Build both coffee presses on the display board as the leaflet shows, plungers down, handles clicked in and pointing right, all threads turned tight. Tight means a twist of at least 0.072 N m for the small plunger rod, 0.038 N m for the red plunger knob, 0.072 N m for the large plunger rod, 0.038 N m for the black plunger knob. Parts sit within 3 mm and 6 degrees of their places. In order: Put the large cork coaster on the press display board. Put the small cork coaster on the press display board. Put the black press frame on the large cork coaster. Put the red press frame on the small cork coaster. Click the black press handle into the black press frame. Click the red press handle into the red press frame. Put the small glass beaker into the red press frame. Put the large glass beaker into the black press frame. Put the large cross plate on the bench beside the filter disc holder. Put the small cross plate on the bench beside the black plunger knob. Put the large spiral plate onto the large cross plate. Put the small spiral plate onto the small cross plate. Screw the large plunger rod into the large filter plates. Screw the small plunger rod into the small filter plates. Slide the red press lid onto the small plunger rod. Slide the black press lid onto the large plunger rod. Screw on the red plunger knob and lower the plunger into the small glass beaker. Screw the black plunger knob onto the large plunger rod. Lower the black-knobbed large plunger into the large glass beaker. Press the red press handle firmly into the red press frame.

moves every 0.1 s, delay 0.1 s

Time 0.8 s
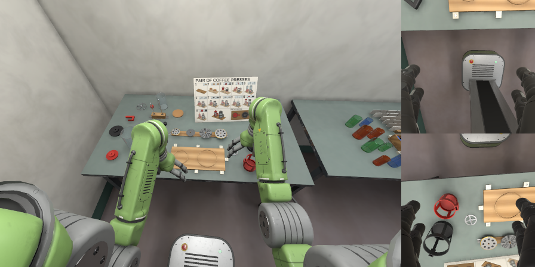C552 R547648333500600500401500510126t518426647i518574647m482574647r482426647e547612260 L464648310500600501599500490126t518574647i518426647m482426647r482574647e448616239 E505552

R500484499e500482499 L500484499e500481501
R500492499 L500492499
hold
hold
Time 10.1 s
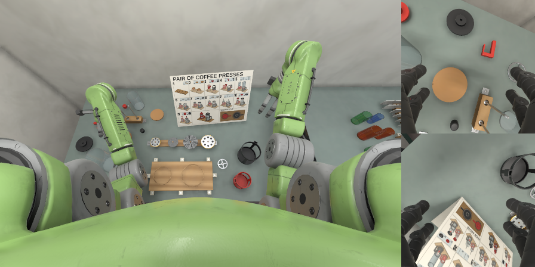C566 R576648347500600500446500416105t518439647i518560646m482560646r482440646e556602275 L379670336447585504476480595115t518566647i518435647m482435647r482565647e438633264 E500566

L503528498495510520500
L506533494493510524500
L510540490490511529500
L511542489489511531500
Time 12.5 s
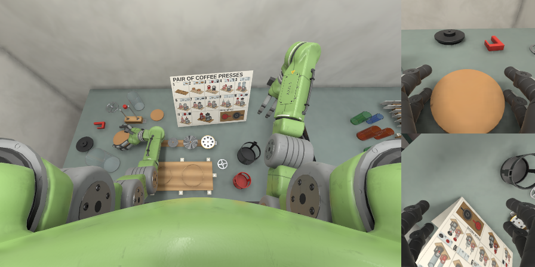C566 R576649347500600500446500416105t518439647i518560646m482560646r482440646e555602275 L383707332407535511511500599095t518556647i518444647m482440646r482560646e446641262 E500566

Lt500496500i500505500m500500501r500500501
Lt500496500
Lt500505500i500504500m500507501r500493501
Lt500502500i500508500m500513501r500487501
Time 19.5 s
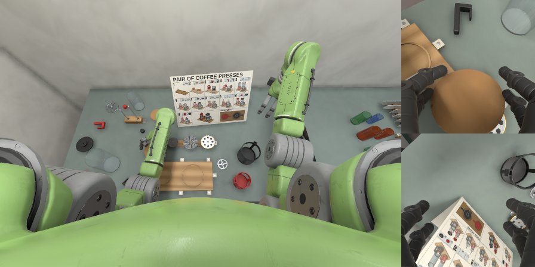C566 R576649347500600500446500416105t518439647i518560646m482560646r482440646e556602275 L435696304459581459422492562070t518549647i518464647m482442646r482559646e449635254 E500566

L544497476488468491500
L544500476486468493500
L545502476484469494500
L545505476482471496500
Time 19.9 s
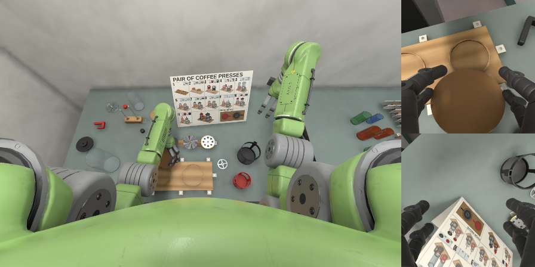C566 R576649347500600500446500416105t518439647i518560646m482560646r482440646e556602275 L454695294492576435403509522070t518549647i518464647m482442646r482559646e450623262 E500566

L546507475480472498500
L548509474477473501500
L548510474476475502500
Re500499501 L541510478479481503500e505518509
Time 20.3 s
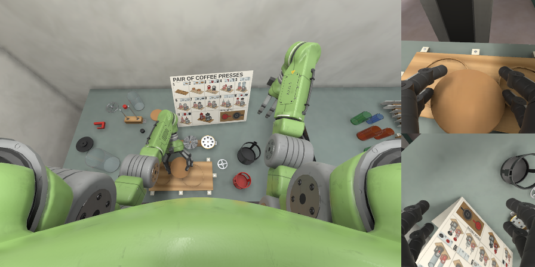C566 R576649347500600500446500416105t518439647i518560646m482560646r482440646e556602275 L473698284522555420403511481070t518549647i518464647m482442646r482559646e451624268 E500566

L531510483484486503500
L517506490491492501500
L506502495496496500500
hold
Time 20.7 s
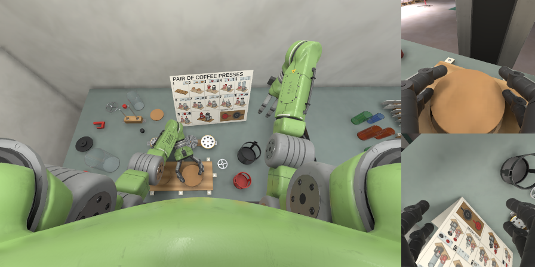C566 R576648347500600500446500416105t518439647i518560646m482560646r482440646e555601274 L487700277537537415408500460070t518549647i518464647m482442646r482559646e453629270 E500566

hold
hold
hold
hold
L499501499
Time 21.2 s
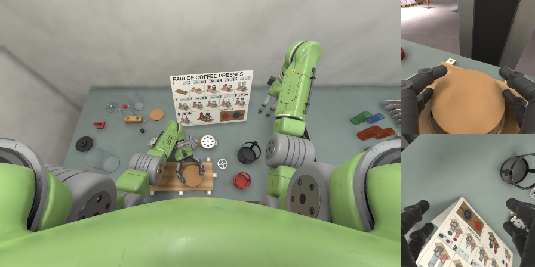C566 R576648347500600500446500416105t518439647i518560646m482560646r482440646e555601275 L487700277538536415409500459070t518549647i518464647m482442646r482559646e453630270 E500566

hold
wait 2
L500499499
hold
hold
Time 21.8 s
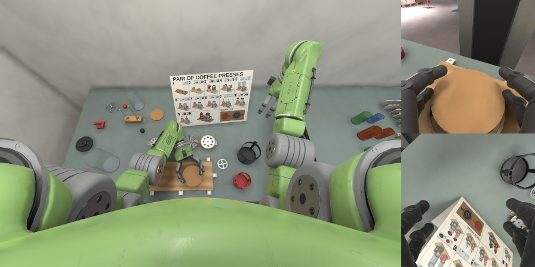C566 R576648347500600500446500416105t518439647i518560646m482560646r482440646e555601275 L487700277538536415409500459070t518549647i518464647m482442646r482559646e453630270 E500566

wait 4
L500503502
L500506504e502499511
Re500499501 L499506503e501500511
L499505501
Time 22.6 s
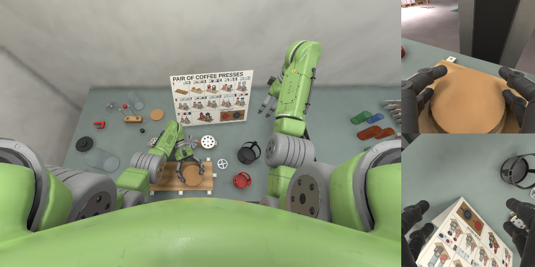C566 R576648347500600500446500416105t518439647i518560646m482560646r482440646e555601275 L487702278538536415409500459070t518549647i518464647m482442646r482559646e453630272 E500566

Lt500503501i500493501m500512502r500488502
Lt500511500i500481501m500501501r500498501
Lt500515499i500473500m500494500r500505500
Li500478499m500493500r500506500
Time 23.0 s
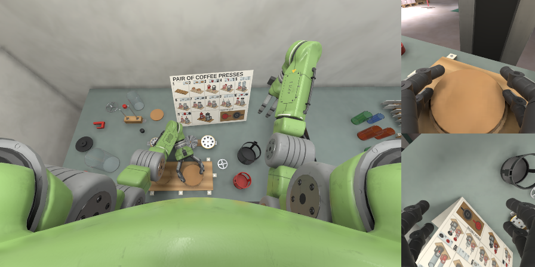C566 R576648347500600500446500416105t518439647i518560646m482560646r482440646e555601274 L487703278538536415409500459082t518554648i518456648m482441647r482560647e453630273 E500566

Lm500494500r500506500
Lm500498500
Lr500501500
Lr500499500
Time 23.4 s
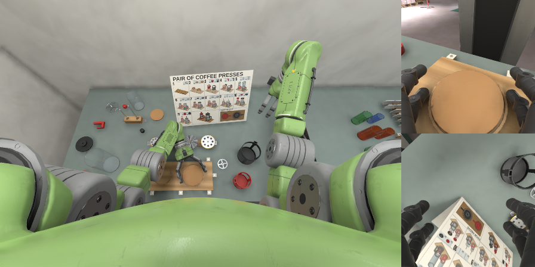C566 R576648347500600500446500416105t518439647i518560646m482560646r482440646e555601275 L487703278538536415409500459114t518565647i518435647m482434647r482566647e453630273 E500566

hold
hold
hold
Re500504502 L500492499
L498485501t500497500i500502500m500502500r500498500
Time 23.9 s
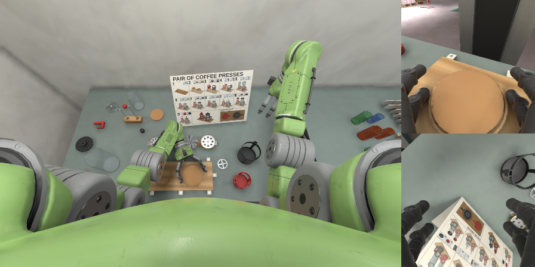C566 R576648347500600500446500416105t518439647i518560646m482560646r482440646e555601275 L487703278538536415409500459115t518565646i518435647m482434647r482565647e453630273 E500566

L492483512504500502500t500492500i500507500m500508500r500492500
L484486524508500505500t500489500i500511500m500512500r500489500
L475486540513500507500t500499500i500501500m500502500r500498500
L468487550517499509500t500497501i500506501m500506501r500494501
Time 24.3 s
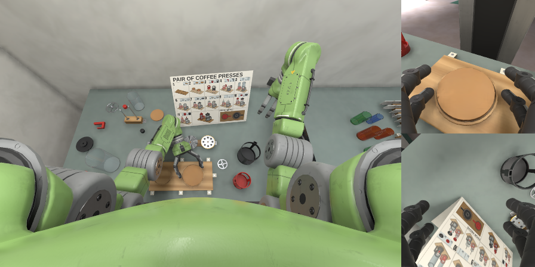C566 R576649347500600500446500416105t518439647i518560646m482560646r482440646e555603275 L483698285537544418409499459098t518556647i518443647m482443647r482557647e452626273 E500566

L465487555519499510500t500502500i500503500m500503500r500497500e492483515
L465487555519500510500t500498500i500503500
L465486555519500510500t500497499i500502499
L465487554519499510500t500498500i500502500m500503500r500497500
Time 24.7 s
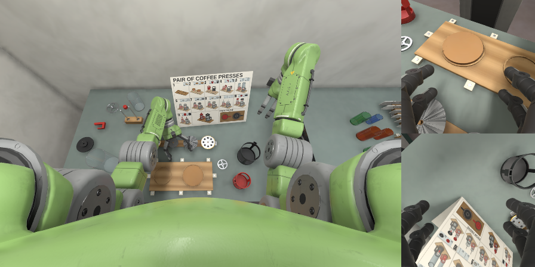C566 R576650347500600500446500416105t518439647i518560646m482560646r482440646e556603275 L469694308530568433410498457096t518557647i518445647m482446647r482554647e449621278 E500566

L466487554519499510500t500494500i500509500m500509500r500491500
L466487554519499510500t500500501i500501500m500501500r500499500
L465489555519499510500t500499500i500498500m500497500r500503500
L465491555519498510500t500501500
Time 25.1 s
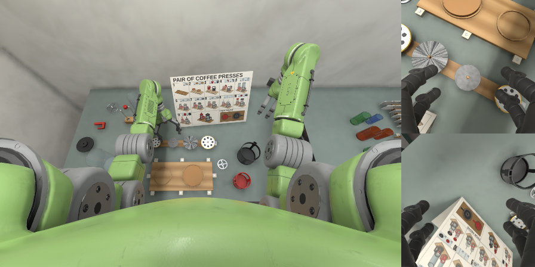C566 R576650347500600500446500416105t518439647i518560646m482560646r482440646e556603274 L455689331521586454411498455087t518553647i518450647m482451647r482550647e446618284 E500566

L466498554520498510500
L466506554520499510500
L467515552520499509500
L469519550519498509500
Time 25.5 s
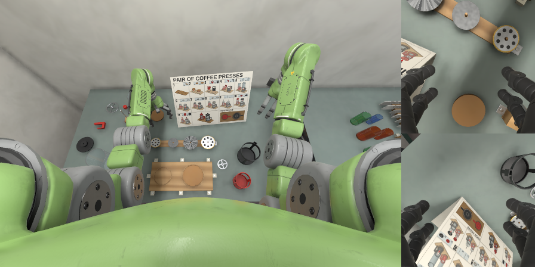C566 R576650347500600500446500416105t518439647i518560646m482560646r482440646e556603274 L440690355509597479412498453091t518553647i518447647m482447647r482553647e443618291 E500566

L474520542516498508500
L480516533513499506500
L489509518509500503500
L497503505
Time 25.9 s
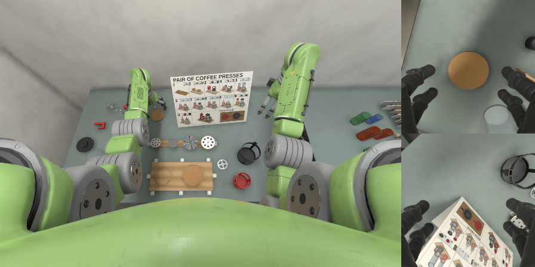C566 R576650347500600500446500416105t518439647i518560646m482560646r482440646e556603274 L430697371500600498413499450091t518553647i518447647m482447647r482553647e440618297 E500566

hold
hold
hold
hold
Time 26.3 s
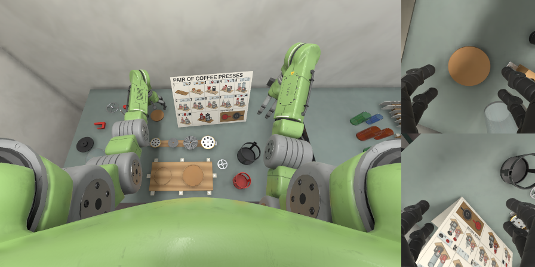C566 R576650347500600500446500416105t518439647i518560646m482560646r482440646e556603274 L430698372500600501413500451091t518553647i518447647m482447647r482553647e440619297 E500566

hold
hold
hold
R500499498
hold
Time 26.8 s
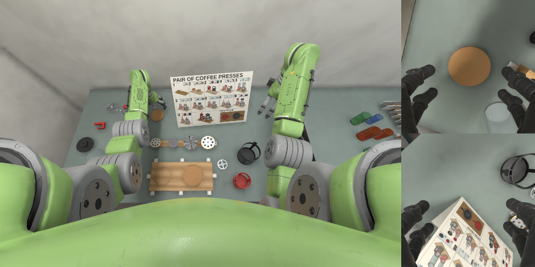C566 R576650347500600500446500416105t518439647i518560646m482560646r482440646e556603274 L430698372500600500413500451091t518553647i518447647m482447647r482553647e440619296 E500566

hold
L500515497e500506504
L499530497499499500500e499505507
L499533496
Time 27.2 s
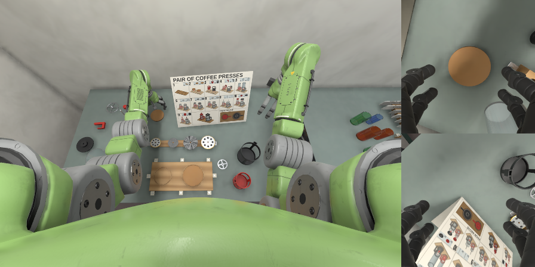C566 R576649347500600500446500416105t518439647i518560646m482560646r482440646e556603274 L430699372500600501413500451091t518553647i518447647m482447647r482553647e440619297 E500566

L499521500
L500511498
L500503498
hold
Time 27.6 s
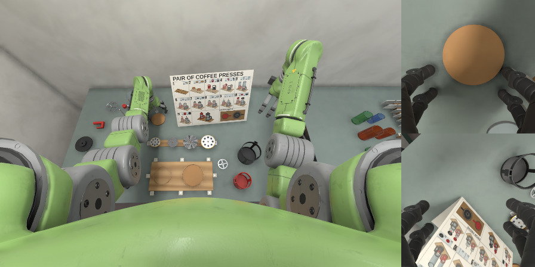C566 R576647347500600500446500416105t518439647i518560646m482560646r482440646e556602274 L430708371500600499414500450091t518553647i518447647m482447647r482553647e440618300 E500566

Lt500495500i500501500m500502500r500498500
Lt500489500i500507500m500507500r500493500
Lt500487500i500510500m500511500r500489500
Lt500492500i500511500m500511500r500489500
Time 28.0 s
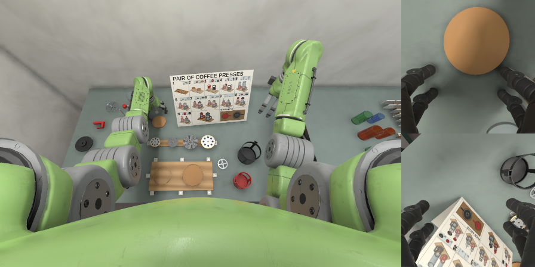C566 R576647347500600500446500416105t518439647i518560646m482560646r482440646e556602274 L429708371500600500414500450084t518548647i518448647m482449647r482551647e439618300 E500566

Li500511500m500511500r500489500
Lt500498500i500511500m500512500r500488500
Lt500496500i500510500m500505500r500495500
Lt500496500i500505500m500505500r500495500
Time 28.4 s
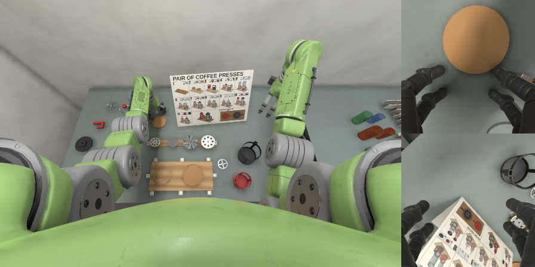C566 R576647347500600500446500416105t518439647i518560646m482560646r482440646e556602274 L430708371500600500414500450062t518540647i518462647m482463647r482537647e440618299 E500566

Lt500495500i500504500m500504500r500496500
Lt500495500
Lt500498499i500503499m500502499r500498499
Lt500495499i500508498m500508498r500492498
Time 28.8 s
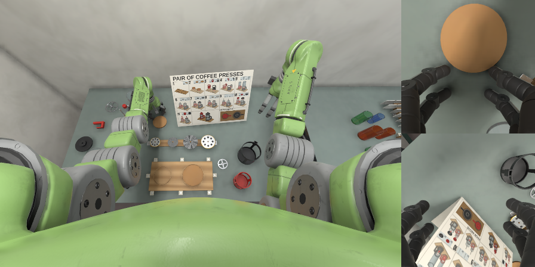C566 R576647347500600500446500416105t518439647i518560646m482560646r482440646e556602274 L430708371500600500413500450050t518534647i518468647m482468647r482532647e440618300 E500566

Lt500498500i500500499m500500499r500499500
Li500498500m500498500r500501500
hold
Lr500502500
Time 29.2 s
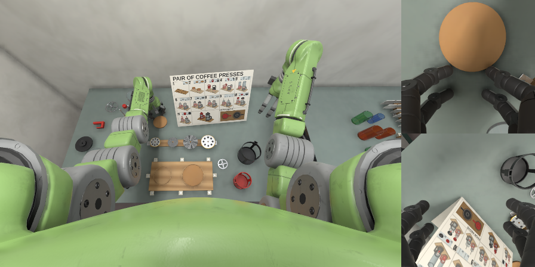C566 R576647347500600500446500416105t518439647i518560646m482560646r482440646e556602274 L430708371500600500413500450044t518531647i518471646m482471646r482529646e440618300 E500566

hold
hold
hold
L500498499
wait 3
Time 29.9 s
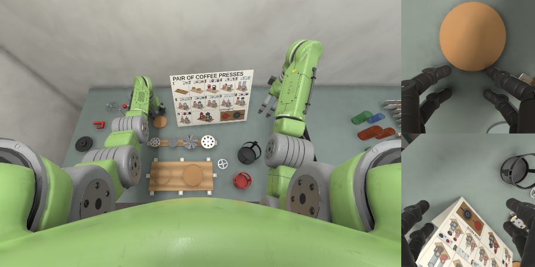C566 R576647347500600500446500416105t518439647i518560646m482560646r482440646e556602274 L430708371500600500413500450046t518531647i518469646m482469646r482531646e440618300 E500566

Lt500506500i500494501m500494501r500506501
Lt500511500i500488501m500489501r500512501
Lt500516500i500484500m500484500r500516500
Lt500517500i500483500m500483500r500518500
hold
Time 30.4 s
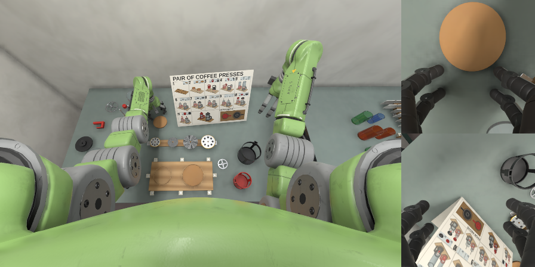C566 R576647347500600500446500416105t518439647i518560646m482560646r482440646e556602274 L430708371500600500413500450073t518545647i518456647m482456647r482544647e440618300 E500566

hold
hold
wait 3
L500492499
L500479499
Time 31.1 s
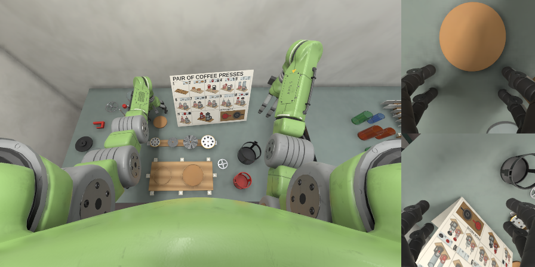C566 R576647347500600500446500416105t518439647i518560646m482560646r482440646e556602274 L430708371500600500413500450090t518554647i518447647m482447647r482554647e440618300 E500566

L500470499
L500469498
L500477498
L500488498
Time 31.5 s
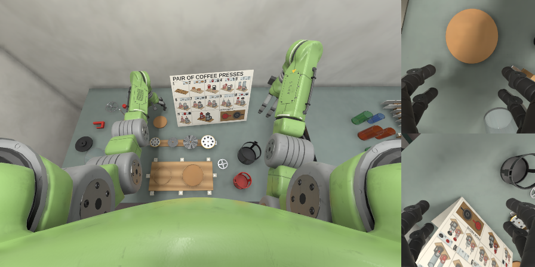C566 R576647347500600500446500416105t518439647i518560646m482560646r482440646e556602274 L430698371500600500413500450090t518554647i518447647m482447647r482554647e440619296 E500566

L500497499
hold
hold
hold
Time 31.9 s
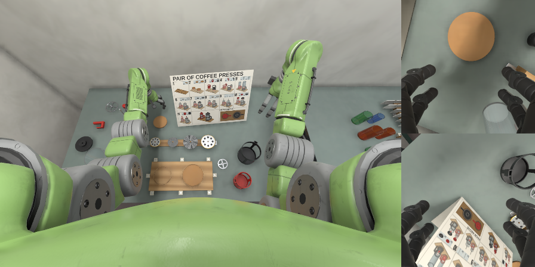C566 R576647347500600500446500416105t518439647i518560646m482560646r482440646e556602274 L430695371500600500413500450090t518554647i518447647m482447647r482554647e440618296 E500566

L506499485
L513499472
L516500465
L515499470501501500500
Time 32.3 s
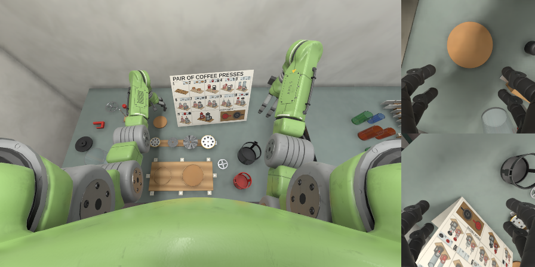C567 R576647347500600500446500416105t518439647i518560646m482560646r482440646e556602274 L432695366500600500414500450090t518554647i518447647m482447647r482554647e442622290 E500566

L509500481
L503500492
L500500499
hold
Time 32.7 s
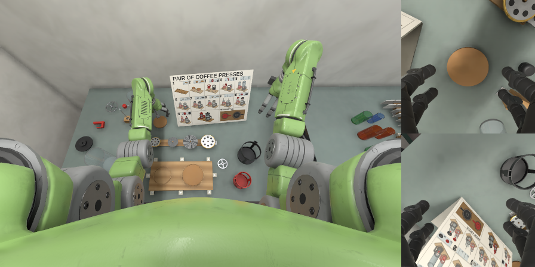C566 R576647347500600500446500416105t518439647i518560646m482560646r482440646e556602275 L436695359500600501413500451090t518554647i518447647m482447647r482554647e443626282 E500566

hold
hold
L500515499
L500530499
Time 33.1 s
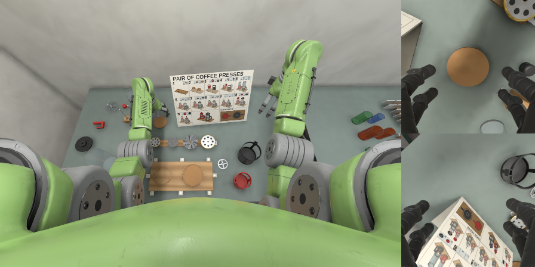C566 R576647347500600500446500416105t518439647i518560646m482560646r482440646e556602274 L436695358500600500413500451090t518554647i518447647m482447647r482554647e444626281 E500566

L501533499499499500500
L500523500
L500512500
L500504499
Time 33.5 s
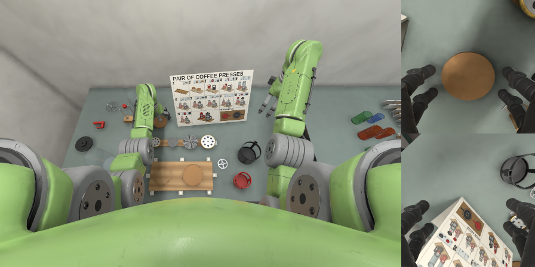C566 R576647347500600500446500416105t518439647i518560646m482560646r482440646e556602275 L436707359500600499414499450090t518554647i518447647m482447647r482554647e443627284 E500566

hold
Lt500495500i500501500m500502500r500499500
Lt500490500i500507500m500507500r500493500
Lt500487500i500510500m500511500r500490500
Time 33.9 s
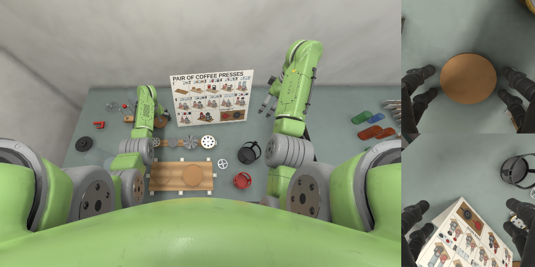C566 R576647347500600500446500416105t518439647i518560646m482560646r482440646e556602274 L436708359500600499414500450089t518553647i518447647m482447647r482554647e443628284 E500566

Li500511500m500511500r500489500
Li500511500m500511500r500489500
Lt500509500i500501500m500499500r500489500
Lt500505500i500502500m500502500r500498500
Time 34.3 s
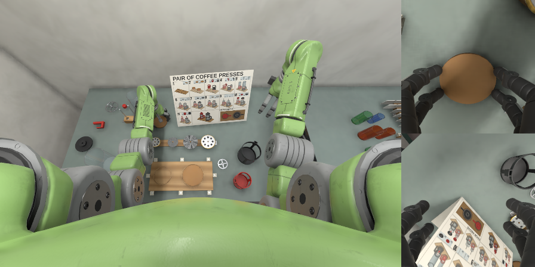C566 R576647347500600500446500416105t518439647i518560646m482560646r482440646e556602274 L436708359500600499414500450069t518542647i518458647m482457647r482542647e443628284 E500566

Lt500499500i500508499m500508499r500493499
Lr500493499
hold
Lt500493499i500511499m500511499r500489499
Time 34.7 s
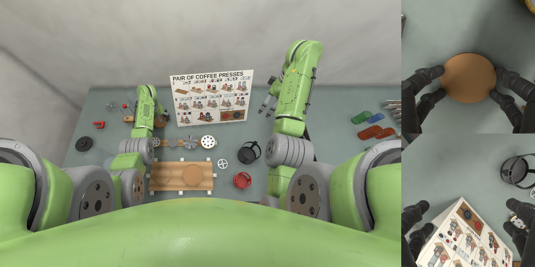C566 R576647347500600500446500416105t518439647i518560646m482560646r482440646e556602275 L436707359500600500414500450067t518544647i518461647m482461646r482539647e443628284 E500566

Lt500493499i500511499m500511499r500487499
Lt500493499i500513498m500512498r500486498
Li500514498m500513498r500484498
Lt500495500i500515498m500514498r500482497
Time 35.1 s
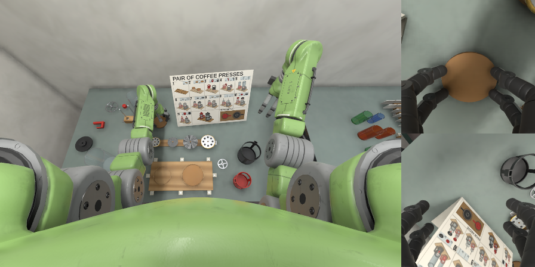C566 R576647347500600500446500416105t518439647i518560646m482560646r482440646e556602275 L436707359500600500414500450058t518537646i518463647m482464646r482539647e443628284 E500566

Lt500494499i500516497m500516497r500481496
Li500517497m500517497r500480496
L499501498
L499496498
L499488498
L500474499
L500463499
L500452499
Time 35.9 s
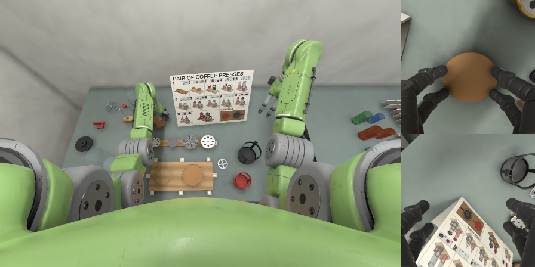C566 R576647347500600500446500416105t518439647i518560646m482560646r482440646e556602274 L436703358500600500414500450058t519538646i518464647m482464646r482540647e444627282 E500566

L500444499
L500440499
L500442499
L500451500
